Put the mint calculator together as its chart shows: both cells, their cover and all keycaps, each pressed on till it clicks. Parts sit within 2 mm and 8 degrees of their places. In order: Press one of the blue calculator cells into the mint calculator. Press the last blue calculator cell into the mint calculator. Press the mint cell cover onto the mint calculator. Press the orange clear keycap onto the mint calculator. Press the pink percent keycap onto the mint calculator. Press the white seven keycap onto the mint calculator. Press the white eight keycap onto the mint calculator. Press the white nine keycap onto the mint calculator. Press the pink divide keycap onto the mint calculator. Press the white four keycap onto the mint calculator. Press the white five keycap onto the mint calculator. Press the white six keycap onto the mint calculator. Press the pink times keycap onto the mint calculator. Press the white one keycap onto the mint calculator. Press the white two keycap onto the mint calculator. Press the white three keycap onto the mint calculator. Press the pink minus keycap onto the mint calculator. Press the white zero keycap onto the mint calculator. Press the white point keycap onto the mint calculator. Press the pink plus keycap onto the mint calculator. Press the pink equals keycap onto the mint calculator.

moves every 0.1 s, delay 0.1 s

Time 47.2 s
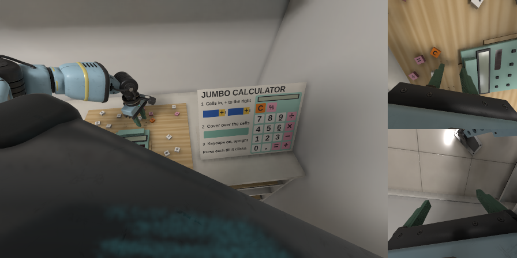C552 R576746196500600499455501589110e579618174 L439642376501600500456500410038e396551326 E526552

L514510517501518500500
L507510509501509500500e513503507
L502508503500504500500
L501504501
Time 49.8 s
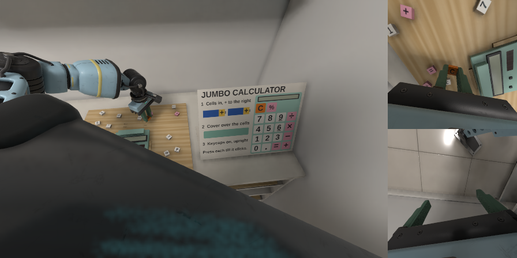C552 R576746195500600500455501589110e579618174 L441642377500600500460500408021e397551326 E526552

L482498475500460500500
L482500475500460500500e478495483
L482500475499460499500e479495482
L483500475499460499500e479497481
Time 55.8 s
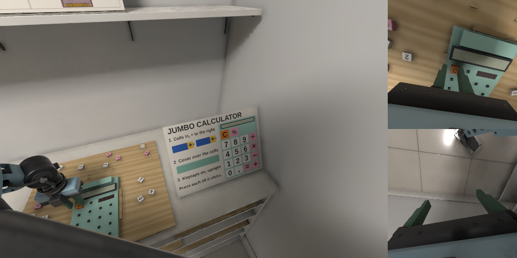C541 R582750213500600500435501576110e591622193 L386648313500600500594500535034e355549256 E512541

L453500501
L450500501500502500500
L450500501
L452500501
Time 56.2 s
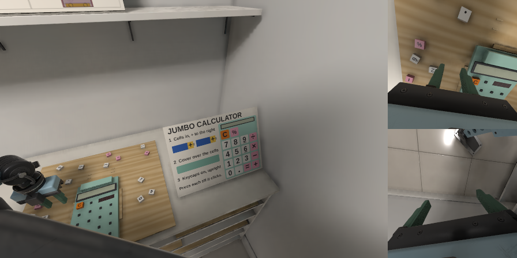C541 R582750213500600500435501576110e591622193 L366647313500600500594500533038e354548251 E512541

L459502501500501500500
L467504500
L478506500500501501500
L488507500
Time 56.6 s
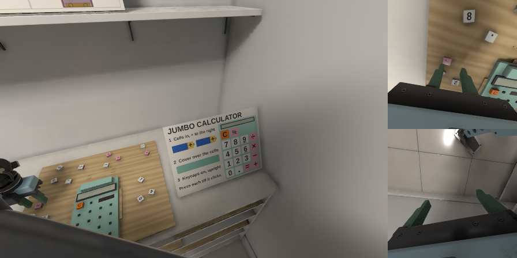C541 R582750213500600500435501576110e591622193 L349648314501600500595500532038e354548252 E512541

L496507500
L499505500
hold
hold
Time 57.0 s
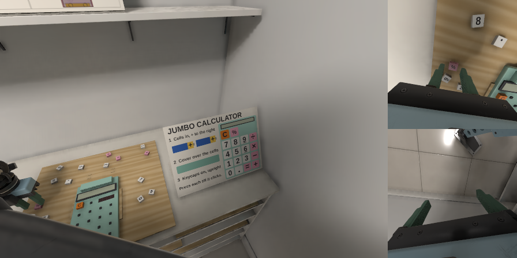C541 R582750213500600500435501576110e591622193 L347651314500600500595500532038e355549253 E512541

hold
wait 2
L500504501
L501507502
L501509501500501500500
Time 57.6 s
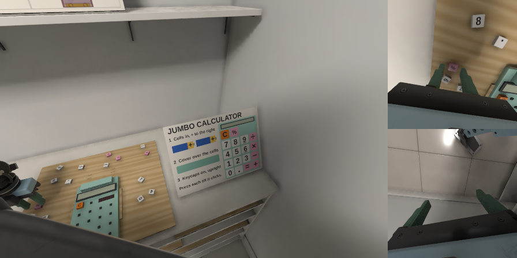C541 R582750213500600500435501576110e591622193 L348652314500600500595500532038e355549254 E512541

L500508500
L500507500
L500504500500500500462
L500502500
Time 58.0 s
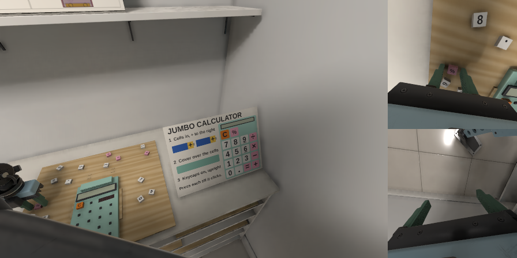C541 R582750213500600500435501576110e591622193 L348655314500600500595500531031e355550256 E512541

hold
hold
L500500500
L500495500
L501489500500501500500
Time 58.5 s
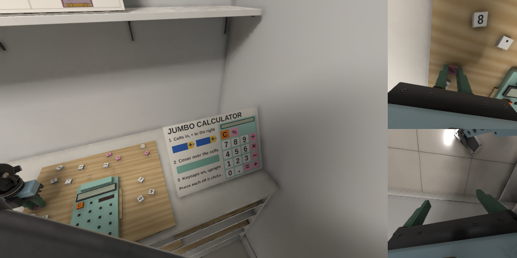C541 R582750213500600500435501576110e591622193 L348655314500600500595500531021e355550256 E512541

L505483500500508500500
L509481500500516500500e496498486
L515485501500526500500
L520492501500535500500
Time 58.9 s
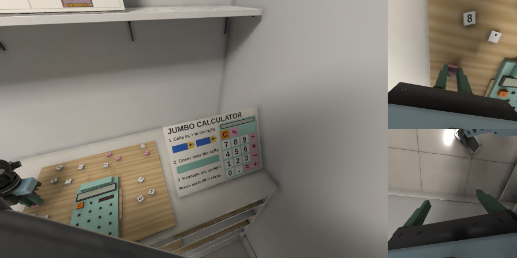C541 R582750213500600500435501576110e591622193 L350649314500600500598500520021e354549252 E512541

L523497500500540500500
L524499501500541500500
L524500501500541500500
L524500501500541500500
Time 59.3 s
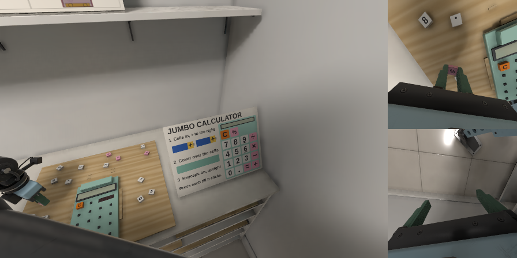C541 R582750213500600500435501576110e591622193 L360647315500600500590500457021e354548251 E512541

L525500501500541500500
L524500501500541500500
L524500500500541500500
L524500500500542500500
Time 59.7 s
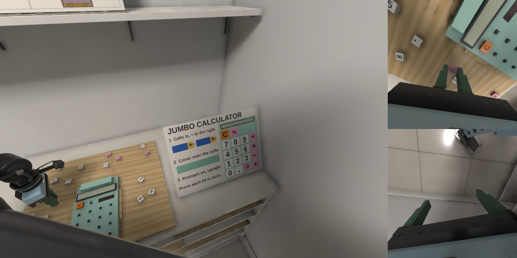C541 R582750213500600500435501576110e591622193 L370647315500600500549500413021e355548254 E512541

L523500501500541500500
L524500501500541500500
L524500501500541500500
L524500500500542500500
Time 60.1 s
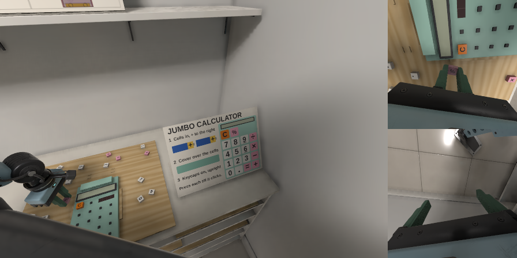C541 R582750213500600500435501576110e591622193 L381646316500600500489500401021e355549257 E512541

L523500501500542500500
L524500501500541500500
L523500501500540500500
L522500500500538500500
